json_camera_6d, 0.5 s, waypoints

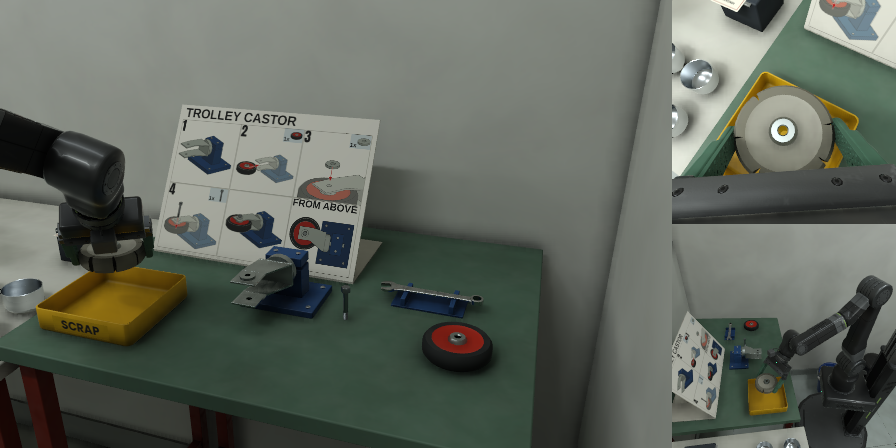R -352 45 970, -17 52 84, 96 -10 25, 99. Base. Camera 518, 0 -92 -38
{"arm": {"position": [-0.352, 0.045, 0.970], "rotation": [-0.215, -0.850, 0.481, 0.962, -0.101, 0.252], "gripper": 0.099}, "base": [0.000, 0.000, 0.000]}

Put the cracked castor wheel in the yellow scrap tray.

{"arm": {"position": [-0.358, 0.107, 0.995], "rotation": [-0.221, -0.851, 0.476, 0.961, -0.106, 0.257], "gripper": 0.089}, "base": [0.000, 0.000, 0.000]}
